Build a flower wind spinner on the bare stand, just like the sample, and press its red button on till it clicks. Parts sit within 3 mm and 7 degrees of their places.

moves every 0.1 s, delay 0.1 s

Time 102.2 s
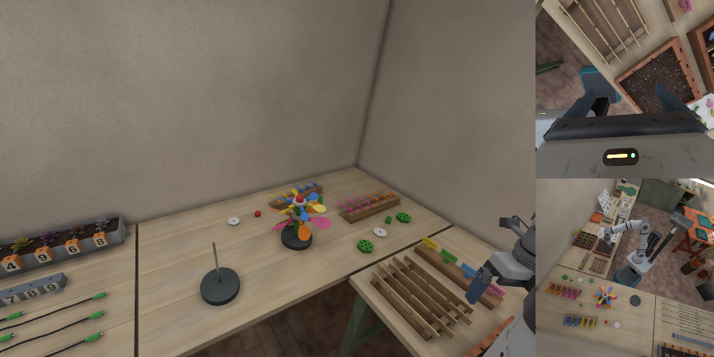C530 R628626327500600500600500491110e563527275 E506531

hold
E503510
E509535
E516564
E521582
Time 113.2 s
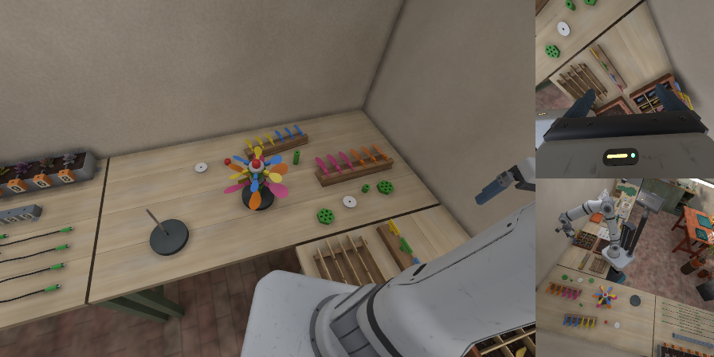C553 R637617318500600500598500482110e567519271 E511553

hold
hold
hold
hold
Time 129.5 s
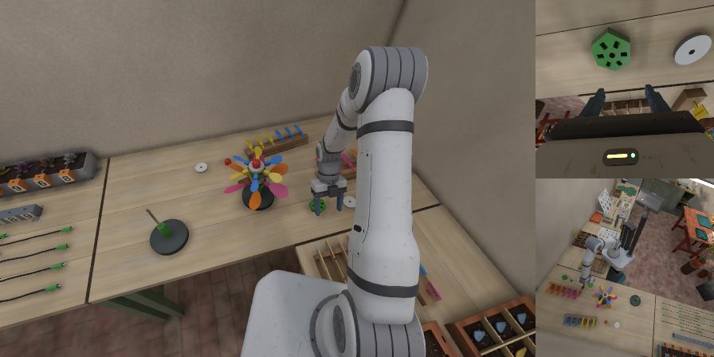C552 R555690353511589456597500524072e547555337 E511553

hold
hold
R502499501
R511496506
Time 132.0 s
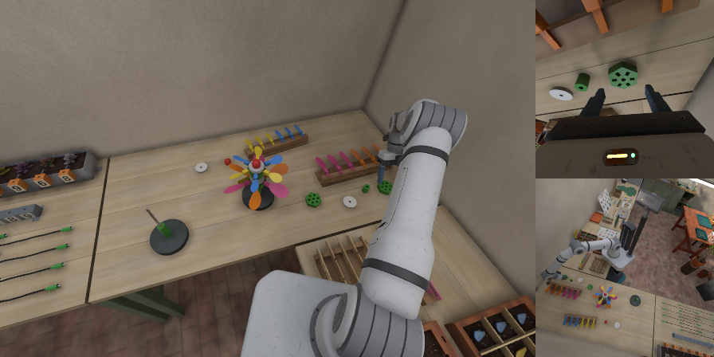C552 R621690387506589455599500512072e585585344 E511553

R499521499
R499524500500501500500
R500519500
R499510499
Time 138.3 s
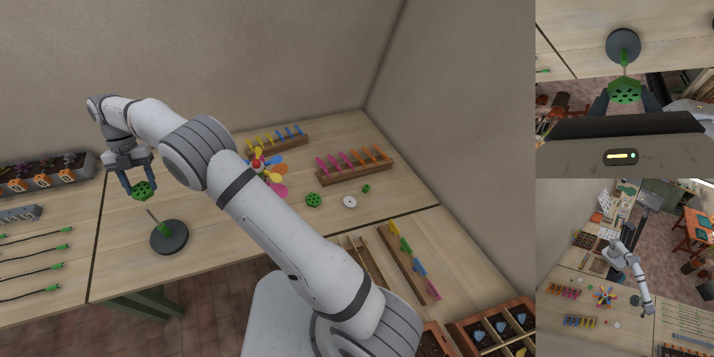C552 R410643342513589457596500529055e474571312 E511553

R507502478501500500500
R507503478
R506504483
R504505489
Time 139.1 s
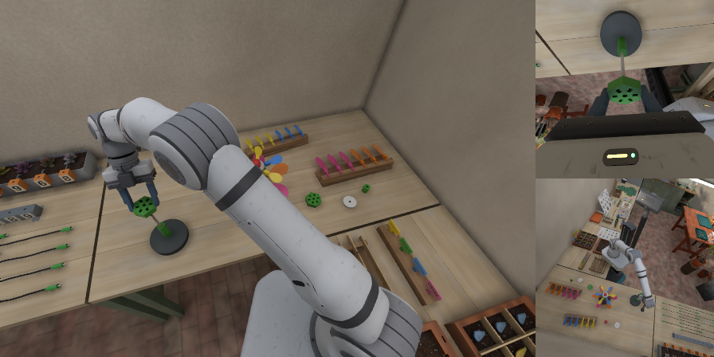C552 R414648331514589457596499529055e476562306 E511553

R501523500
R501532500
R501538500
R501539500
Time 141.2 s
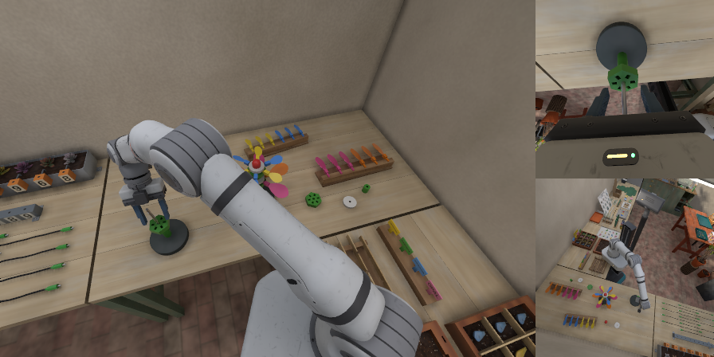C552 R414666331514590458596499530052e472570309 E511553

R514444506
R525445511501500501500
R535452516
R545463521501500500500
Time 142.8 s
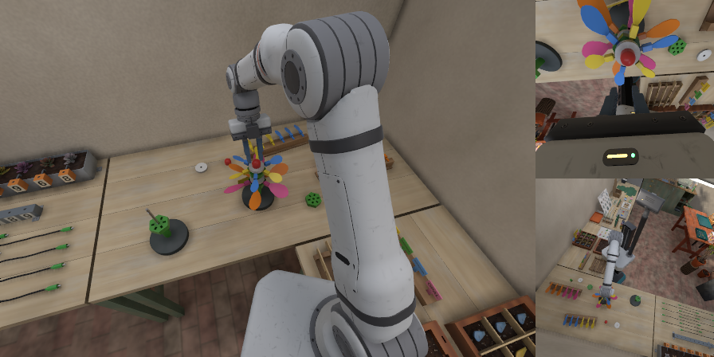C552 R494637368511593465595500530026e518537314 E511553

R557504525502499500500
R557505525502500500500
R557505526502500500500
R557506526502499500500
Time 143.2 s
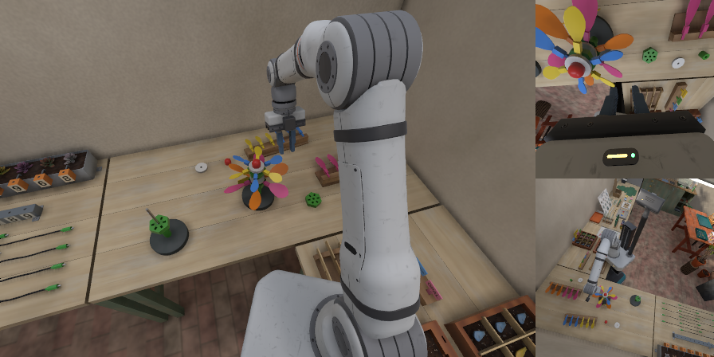C552 R518639379510594467595500531026e529538319 E511553

R556509526502499500500
R555516525502499500500
R552523523502500500500
R546534521502500500500
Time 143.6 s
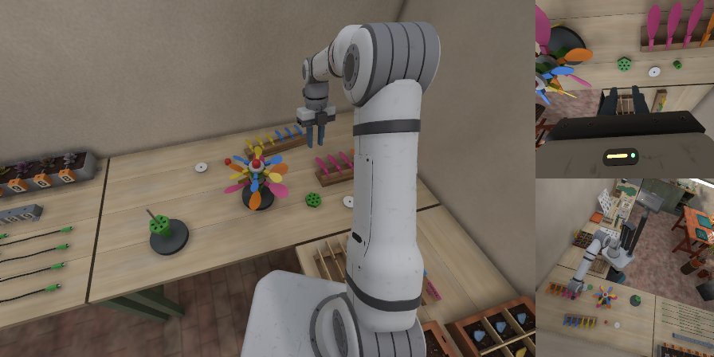C552 R543644391510595470595500532026e540543326 E511553

R539543518502500500500
R529551513
R520555509501499500500
R511551505
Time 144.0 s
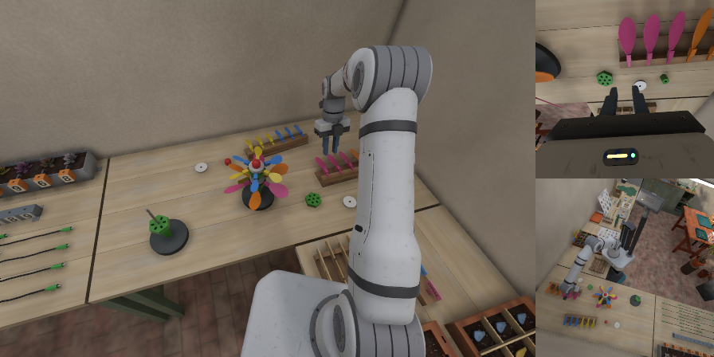C553 R558664398509595471595500532026e548554336 E511553

R505543502
R501531500
R500520499
R500509500
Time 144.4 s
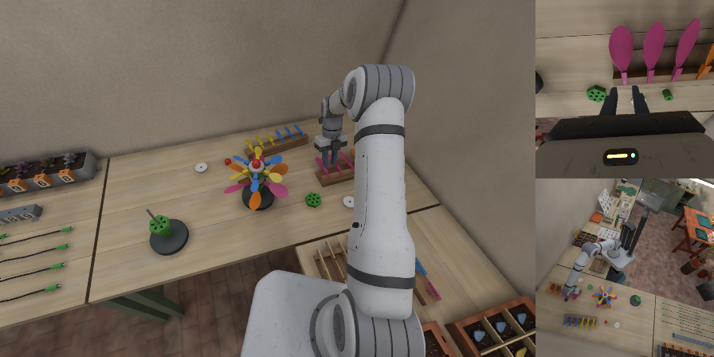C553 R560680399510595472595500533026e550565344 E511553

hold
hold
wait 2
R499510500501501500500
R499520500
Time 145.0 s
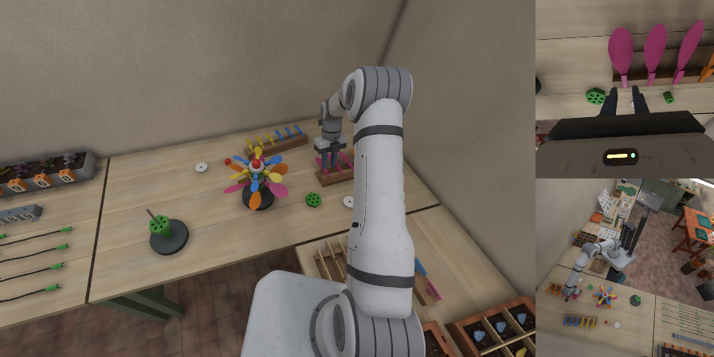C552 R560682399510595472595500533026e550567344 E511553

R500523500
R500519500
R500511499
hold
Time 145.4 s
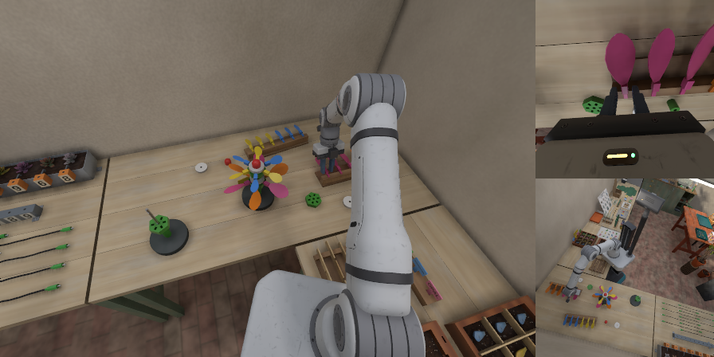C553 R560691399510596472595500532026e550572347 E511553

hold
hold
hold
R500500500500500500482
hold
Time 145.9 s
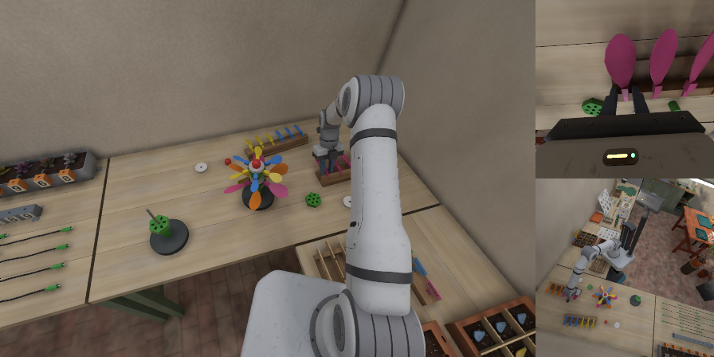C553 R560692399510596473595500532026e550572347 E511553

hold
hold
R500498500
R500491500
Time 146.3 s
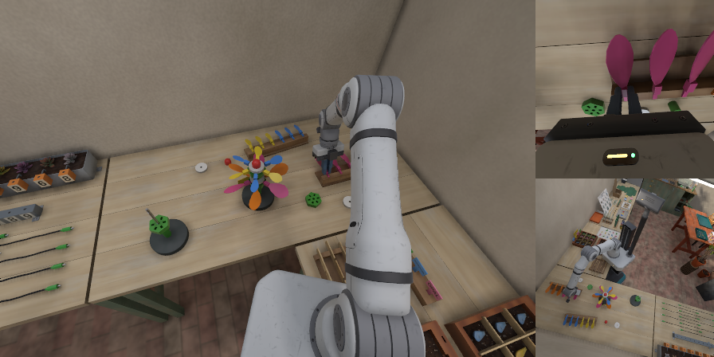C553 R560692399510596473595500532010e550572347 E511553

R500481500
R499469499500500500497
R498458499500501500500
R493448497500503500500
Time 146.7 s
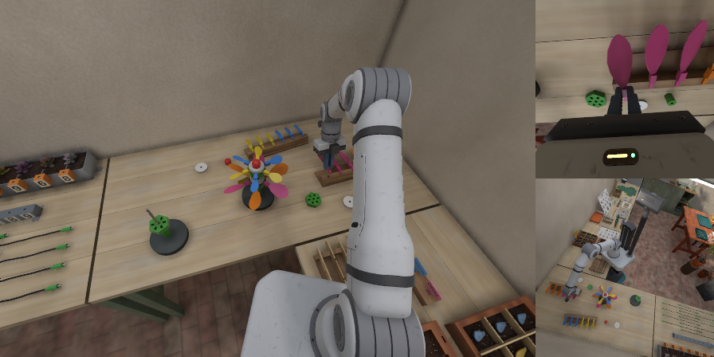C553 R560682399510596473595500532009e550567345 E511553

R486442494499504500500
R477442489499507500500
R469448485500511500500
R459456481500514500500
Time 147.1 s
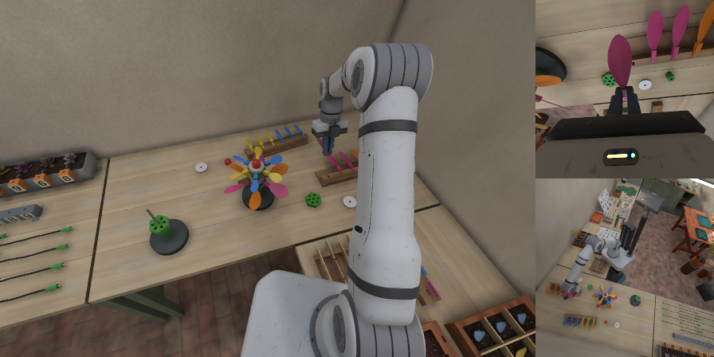C553 R552658395507596472597500523008e547553335 E511553

R452465478499516500500
R447474476499517500500
R445482475500519500500
R443488473500519500500
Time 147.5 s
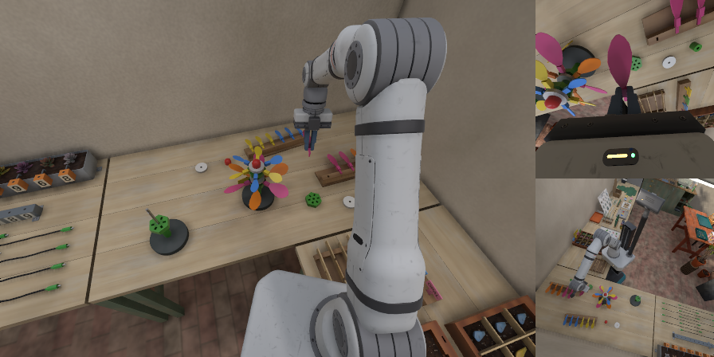C553 R531644385501596471600499499008e540541324 E511553

R442490473500519500500
R441491473500520501500
R442492473500520501500
R442492474500520500500
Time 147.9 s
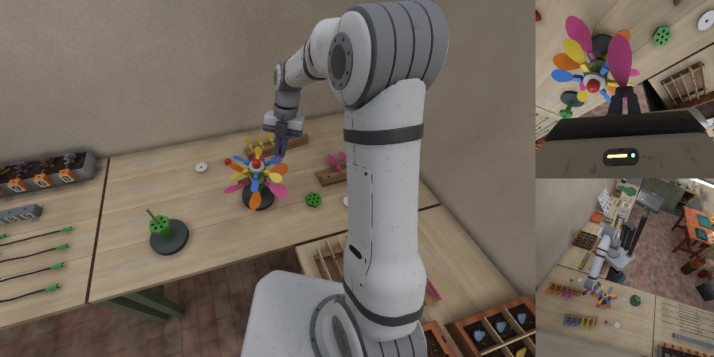C552 R506639373492596473596499470008e531534314 E511553

R442492474500520500500
R441491474500520501500
R442492473500519501500
R442492474500519500500
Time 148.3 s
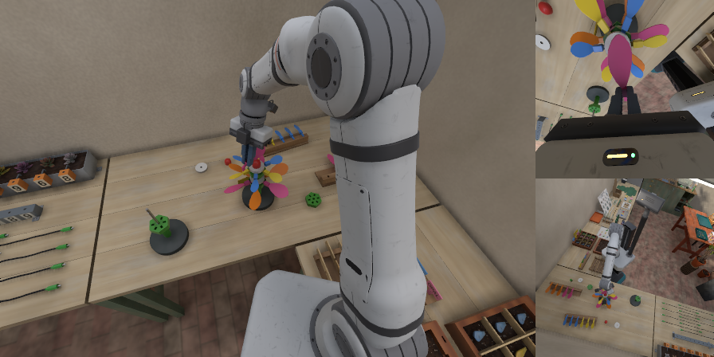C552 R481635362485596477583499444008e524530305 E511553

R441492474500520500500
R441492474500520501500
R442493473500519501500
R442499474500519500500
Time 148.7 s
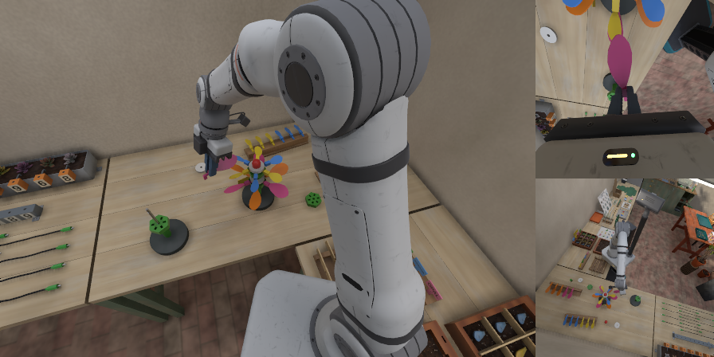C552 R456632350479596482563499423008e517528297 E511553

R442507475500519500500
R446521476500518501500
R453534479500516501500
R464546484500512500500
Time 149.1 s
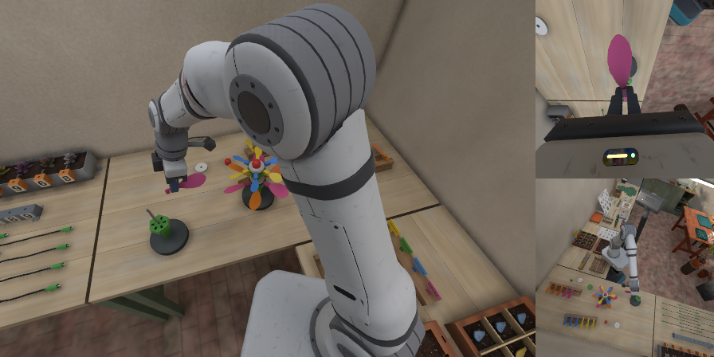C552 R433637338475596488540499408008e507530293 E511553

R475554490501509500500
R487553494
R495545497500502501500
R499533500
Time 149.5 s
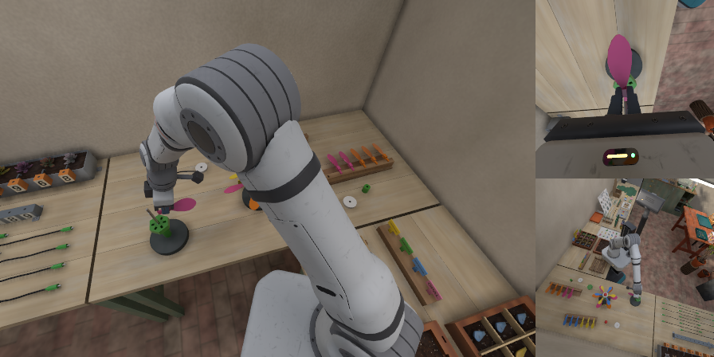C552 R423659334474596491530499405008e494539296 E511553

R500522501
R500510500
hold
R500500500
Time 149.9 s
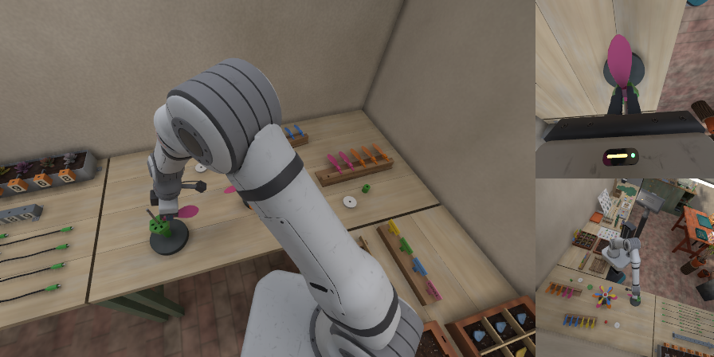C552 R423667334473596491529499404008e489544300 E511553

hold
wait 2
R498503500
R496507500500501499500
R496508500
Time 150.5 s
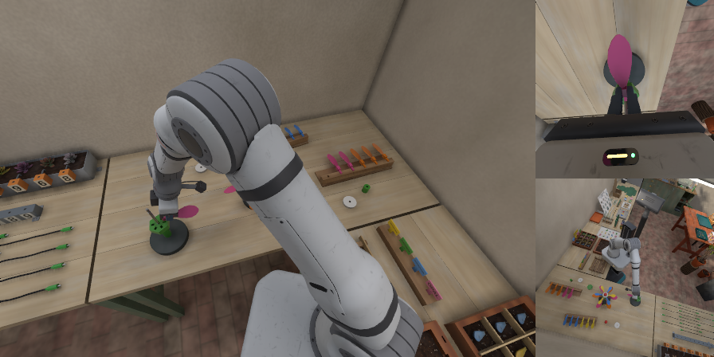C552 R422667334473596491529499404008e489544300 E511553

R499507500
R501507499
R501508500
R500506500
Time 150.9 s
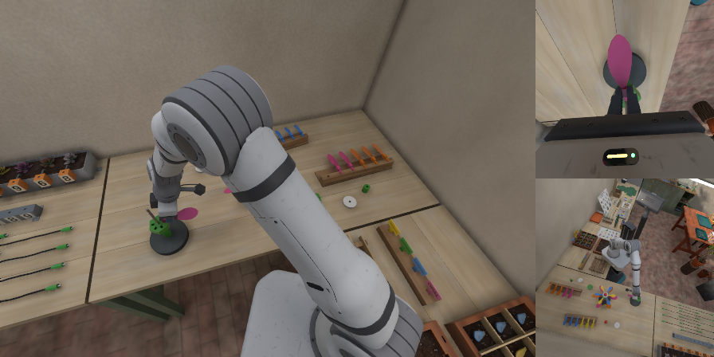C552 R422671334474596491529499404008e487546301 E511553

R500504500
hold
hold
hold
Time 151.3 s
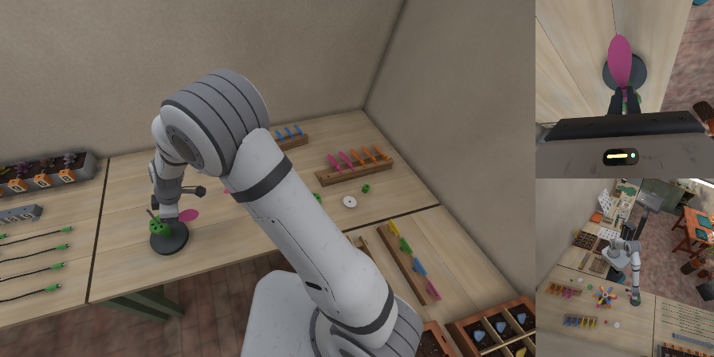C552 R421673334474596491529499404008e486547301 E511553

R501500500500500500512
hold
hold
hold
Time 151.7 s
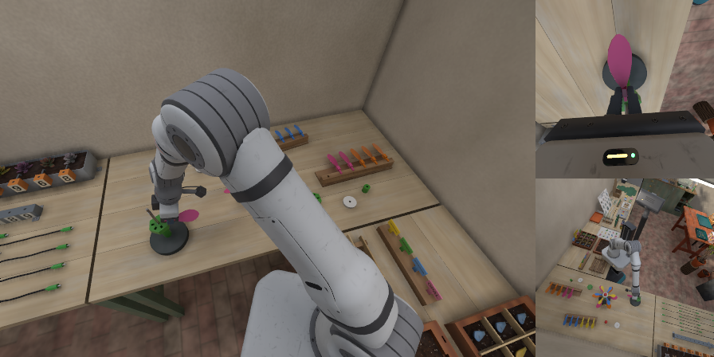C552 R422673334474596491528499404014e486547301 E511553

hold
hold
R500495500
R501486500
R504473501500499500506
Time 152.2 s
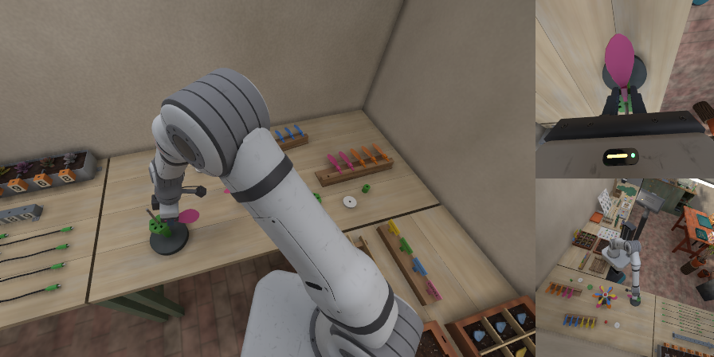C553 R422672334474596491529499404020e487547301 E511553

R510461503
R517452506500499500500
R525448509500497500500
R533450513500495500500
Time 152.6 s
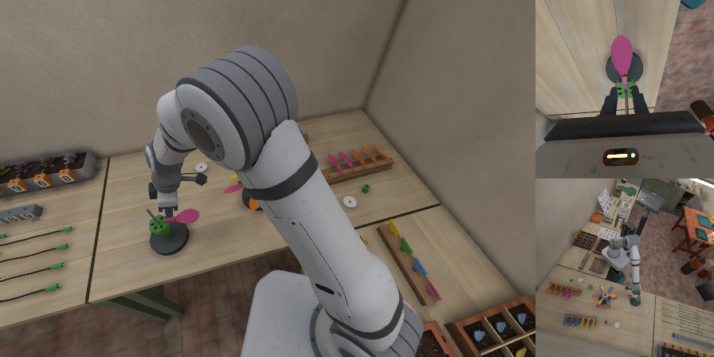C552 R426657335474596491530499405026e495538297 E511553

R540456516500492500500
R547466519500490500500
R552477521500488500500
R556488523499486500500
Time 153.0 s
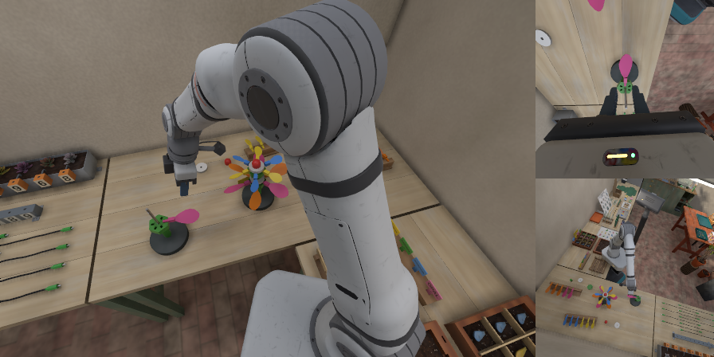C552 R443638342474596489540500408026e510529293 E511553

R557497525500485499500
R558504525500485499500
R558508525500484500500
R558510525500484500500
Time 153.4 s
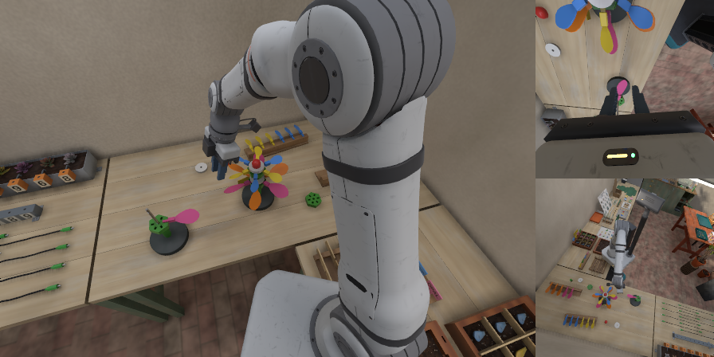C552 R467635353477596484558500419026e521527297 E511553

R557510525500484499500
R557510525500484499500
R557510525500484500500
R558510525500484500500
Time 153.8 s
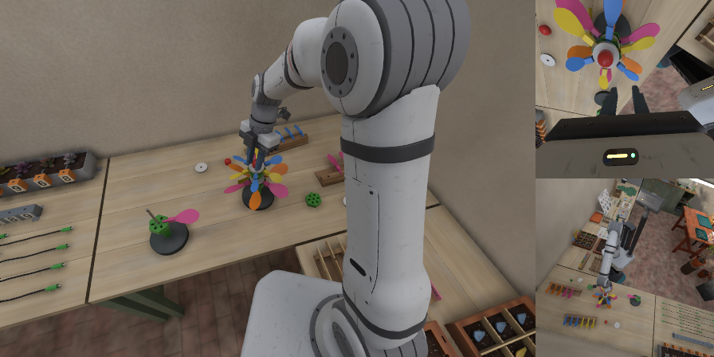C552 R492639364482596479576500435026e528529305 E511553

R558510525500484500500
R557510525500484499500
R557511526500484499500
R557510526500484500500
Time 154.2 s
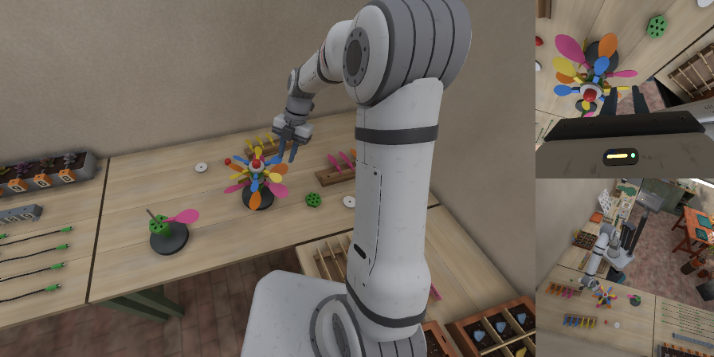C552 R517643375487596474589500455026e536534314 E511553

R558510525500484500500
R558510525501484499500
R557510525501484499500
R557510525500484499500
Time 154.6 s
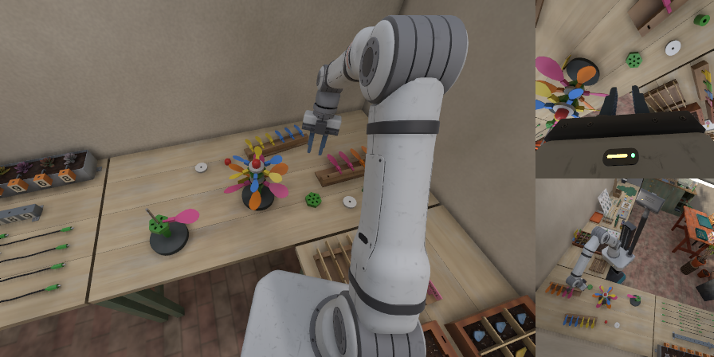C552 R542647386493596472597500477026e545541324 E511553

R557510526500484499500
R557511526500484500500
R557513525500485500500
R556517525501485499500
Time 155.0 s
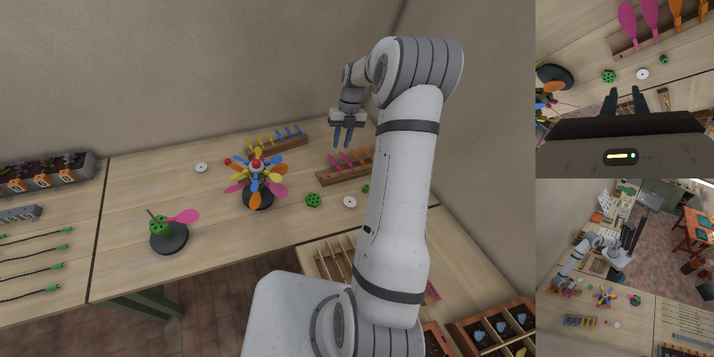C553 R567651397500596471600500501026e556551333 E511553

R554522524501485499500
R549530522500486499500
R543539520500488500500
R532543515501491500500
